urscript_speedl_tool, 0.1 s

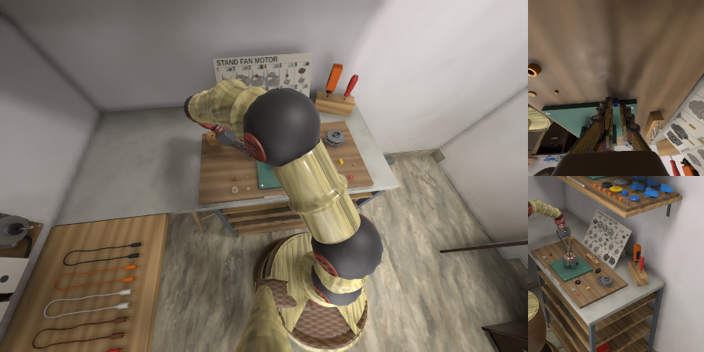R -51 623 461, 58 82 2, -5 1 100, 13. Camera 676, 0 88 47, 100 0 0

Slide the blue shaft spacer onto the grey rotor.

speedl(in_tool([-0.149, -0.017, -0.139, 0.00, -0.05, -0.01]), a=5)
rq_move(238)
